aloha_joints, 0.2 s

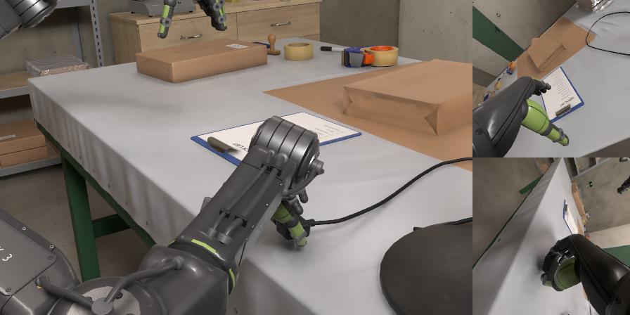R joints 53 65 -45 104 99 -59 -62, 506 -254 30, 44 4 -90, 13 99 11, 35, tips 15 22 125, 21 71 125, 4 72 126, -12 73 122, -27 73 109. L joints 113 26 -75 82 76 -97 54, 544 98 276, 0 0 -100, -100 0 0, 96, tips 15 12 123, 21 -106 124, 4 -106 125, -13 -107 122, -28 -104 102. Torso joints 236. Camera 81 -875 424, 45 82 -35, 86 -50 -5
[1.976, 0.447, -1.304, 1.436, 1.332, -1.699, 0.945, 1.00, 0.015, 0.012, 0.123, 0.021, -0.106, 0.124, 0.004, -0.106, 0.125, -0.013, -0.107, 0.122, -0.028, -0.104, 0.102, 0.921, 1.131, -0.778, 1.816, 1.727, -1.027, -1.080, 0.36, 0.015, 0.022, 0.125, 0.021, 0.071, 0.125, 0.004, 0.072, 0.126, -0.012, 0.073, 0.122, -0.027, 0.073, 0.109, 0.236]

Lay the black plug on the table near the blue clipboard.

[1.976, 0.447, -1.304, 1.436, 1.332, -1.699, 0.946, 1.00, 0.015, 0.012, 0.123, 0.021, -0.106, 0.124, 0.004, -0.106, 0.125, -0.013, -0.107, 0.122, -0.028, -0.104, 0.102, 0.921, 1.131, -0.778, 1.816, 1.728, -1.028, -1.079, 0.19, 0.015, 0.029, 0.123, 0.021, 0.068, 0.124, 0.004, 0.071, 0.125, -0.012, 0.071, 0.122, -0.027, 0.070, 0.109, 0.236]
